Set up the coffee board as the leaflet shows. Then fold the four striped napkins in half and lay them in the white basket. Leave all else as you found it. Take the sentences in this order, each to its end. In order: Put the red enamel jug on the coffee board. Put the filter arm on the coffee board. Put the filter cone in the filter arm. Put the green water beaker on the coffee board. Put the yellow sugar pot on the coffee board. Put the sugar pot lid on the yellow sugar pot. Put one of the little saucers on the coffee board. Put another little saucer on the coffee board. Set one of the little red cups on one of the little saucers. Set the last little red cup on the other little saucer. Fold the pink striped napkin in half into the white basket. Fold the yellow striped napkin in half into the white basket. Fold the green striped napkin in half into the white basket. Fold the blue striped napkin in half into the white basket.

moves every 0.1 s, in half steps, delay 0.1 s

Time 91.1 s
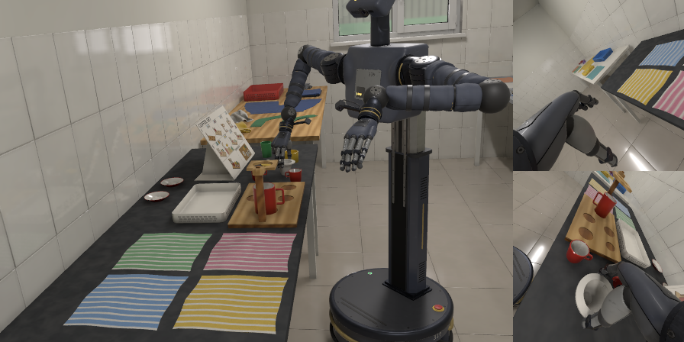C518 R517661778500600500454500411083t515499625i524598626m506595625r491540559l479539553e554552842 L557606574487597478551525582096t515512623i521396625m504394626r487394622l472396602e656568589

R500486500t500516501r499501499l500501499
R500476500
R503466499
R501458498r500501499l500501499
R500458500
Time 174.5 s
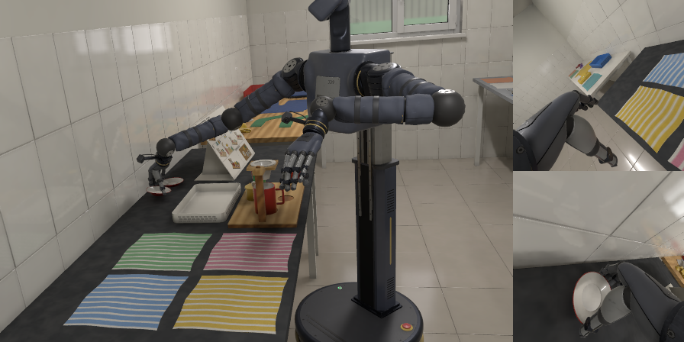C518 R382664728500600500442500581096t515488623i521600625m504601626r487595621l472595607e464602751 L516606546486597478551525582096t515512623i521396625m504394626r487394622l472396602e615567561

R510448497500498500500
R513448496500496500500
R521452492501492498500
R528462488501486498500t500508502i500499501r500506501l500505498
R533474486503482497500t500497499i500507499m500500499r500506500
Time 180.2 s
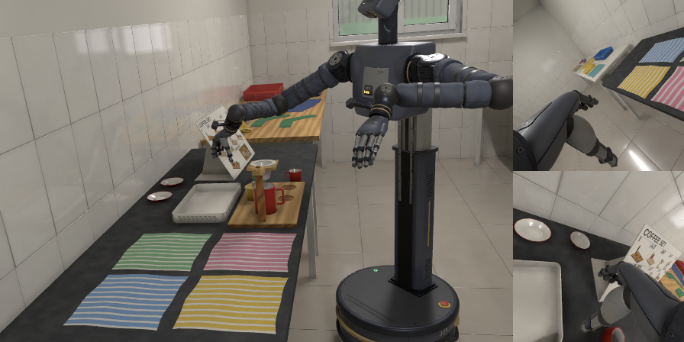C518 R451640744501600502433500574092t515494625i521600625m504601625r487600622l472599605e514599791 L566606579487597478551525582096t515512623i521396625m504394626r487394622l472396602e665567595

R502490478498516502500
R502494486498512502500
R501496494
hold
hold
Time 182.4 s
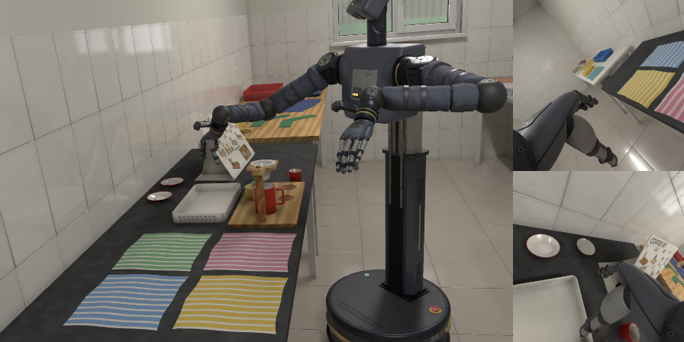C518 R436638729500600500441500581096t515488623i524605624m506606625r490540567l479538560e500600775 L551606569487597478551526582096t515512623i521396625m504394626r487394622l472396602e653567586

B564500500
B562500500
B558500500
B550500500
B539500500
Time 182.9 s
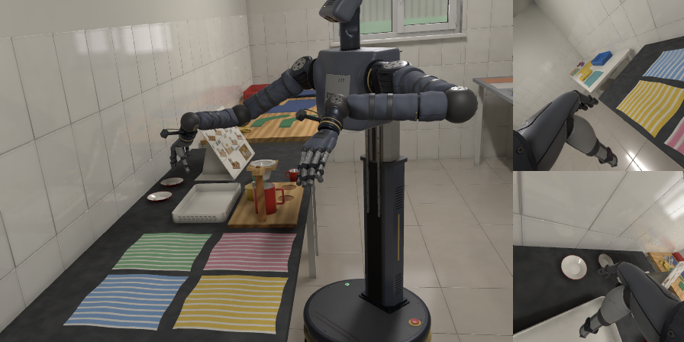C518 R409639710500600500441500581096t515488623i524605624m506606625r490540567l479539560e473600757 L524606550487597479551525582096t515512623i521396625m504394626r487394622l472396602e626567568

B527500500
B513500500
hold
hold
B500500500 E495498
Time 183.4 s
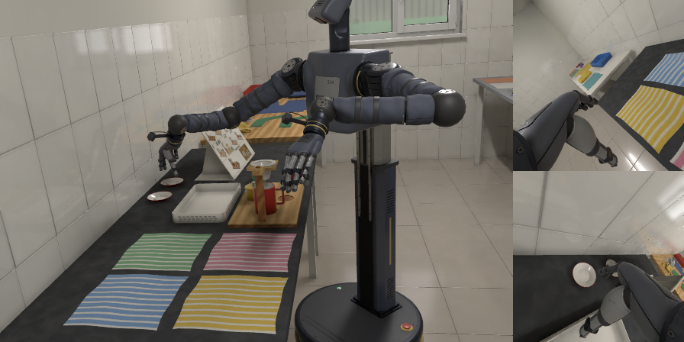C518 R402638705500600500441500581096t515488623i524605624m506606625r490540567l479539560e463600750 L517606546487597478551525582096t515512623i521396625m504394626r487394622l472396602e616567561

E475490
E445476
E418463
E406458
E417463
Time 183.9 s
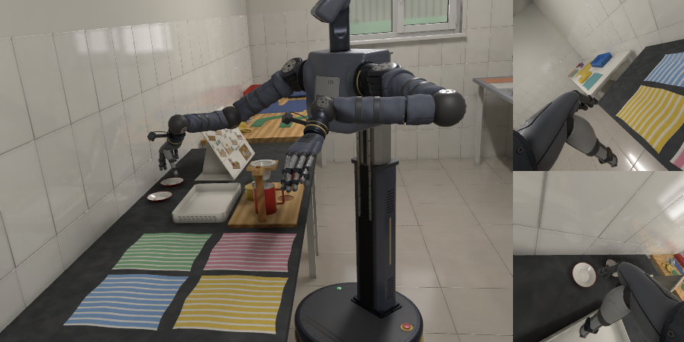C518 R401639705500600500441500581096t515488623i524605624m506606625r490540567l479539560e463600750 L516606545487597478551525582096t515512623i521396625m504394626r487394622l472396602e616567561

E446476
hold
hold
hold
hold
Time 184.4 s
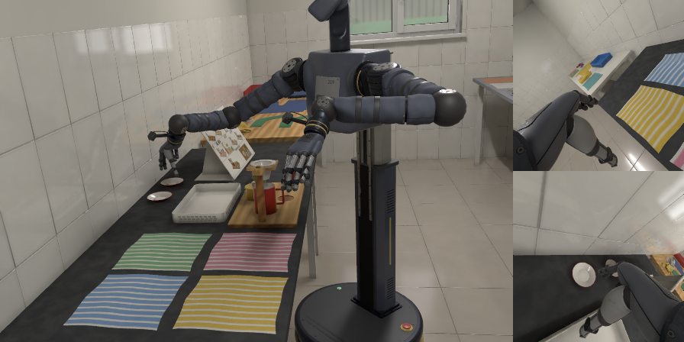C518 R401638705500600500441500581096t515488623i524605624m506606625r490540567l479539560e463600750 L516606545487597478551525582096t515512623i521396625m504394626r487394622l472396602e616567561

hold
hold
R497504503
R492508509
R486514517
R480520525499500502500
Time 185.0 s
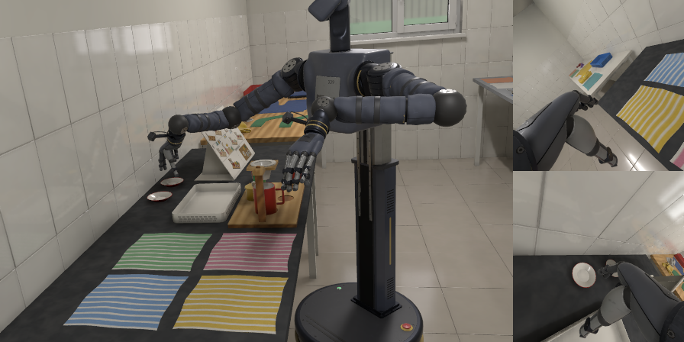C518 R401639706500600500441500581096t515488623i524605624m506606625r490540567l479539560e463601750 L516606545487597478551525582096t515512623i521396625m504394626r487394622l472396602e616567561

R474528531499500504500
R469534537499500504500
R465538542499500504500
R461540545
R461542545497500505500
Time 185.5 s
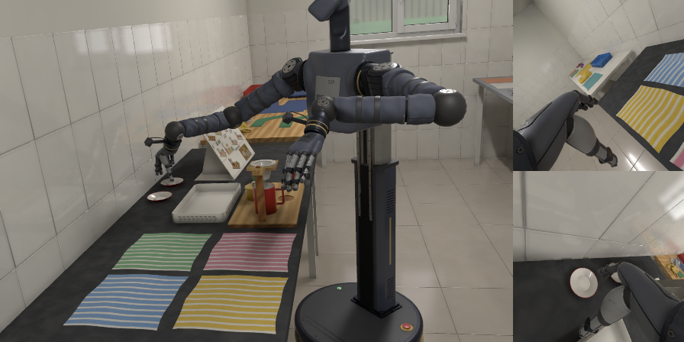C518 R392648716497600499441499581096t515488623i524605624m506606625r490540567l479539560e465601754 L517606545487597478551525582096t515512623i521396625m504394626r487394622l472396602e616567561

R465544542
R473548533
R480548523499500502500
R488546516
R491540511501500502500
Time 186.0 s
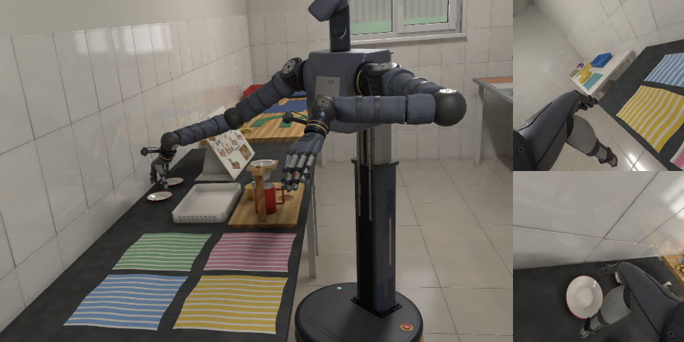C518 R385659724495600498441499581096t515488623i524605624m506606625r490540567l479539560e466603755 L516606545487597478551526582096t515512623i521396625m504394626r487394622l472396602e616567561

R496530507
R497518503
R499508502
R500502500
hold
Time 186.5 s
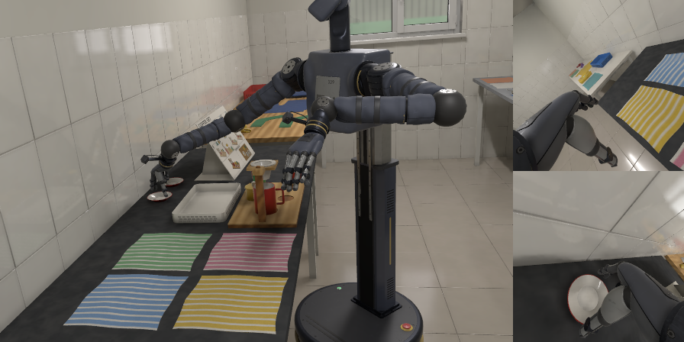C518 R383666726495600498441498581096t515488623i524605624m506606625r490540567l479539560e467605753 L516606545487597478551525582096t515512623i521396625m504394626r487394622l472396602e616567561

hold
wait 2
R500500500501500498500
hold
R498502499501500498500
R498504499503500497500
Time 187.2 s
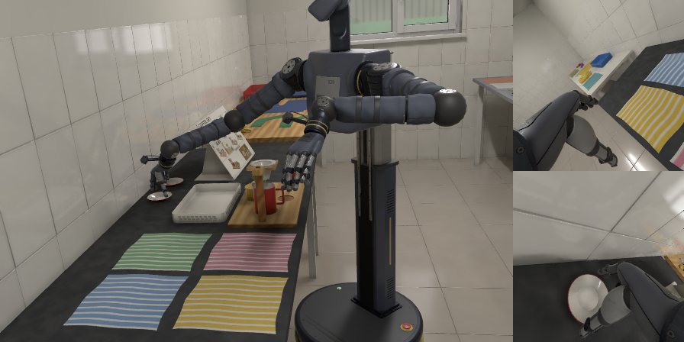C518 R383666726496600499441498581096t515488623i524605624m506606625r490540567l479539560e466605752 L516606545487597478551525582096t515512623i521396625m504394626r487394622l472396602e616567561

R498502499503500497500
R499502498503500497500
R499502498503500495500
R499502498503500495500
R498502501
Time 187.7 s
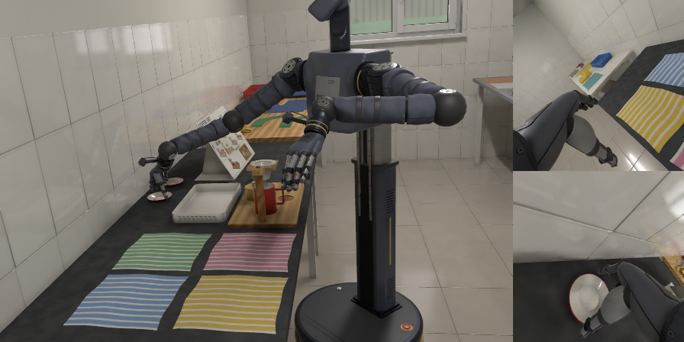C518 R383667726500600502441499581096t515488623i524605624m506606625r490540567l479539560e465604748 L517606545487597478551525582096t515512623i521396625m504394626r487394622l472396602e616567561

R498504501503500497500
R499504498503500495500
R499502498503500495500
R499502498503500497500
R498504501503500497500
